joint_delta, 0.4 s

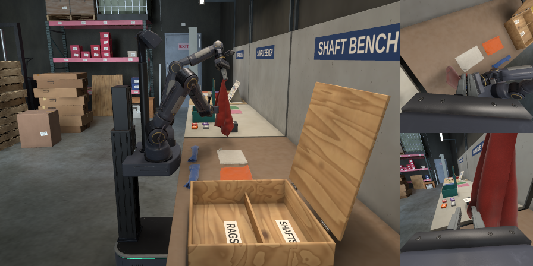R joints -17 33 22 118 125 35 -166, 387 188 1050, 24 97 -11, 97 -24 0, 24. L joints -39 19 -45 49 23 105 -31, 467 179 1251, 18 -47 -86, -58 -76 29, 2. Torso joints 436. Base. Camera 296 -1852 1374, 0 97 -23, 100 0 -1

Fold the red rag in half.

R477491472491482505533500 L500500500500500500499498 B500500500
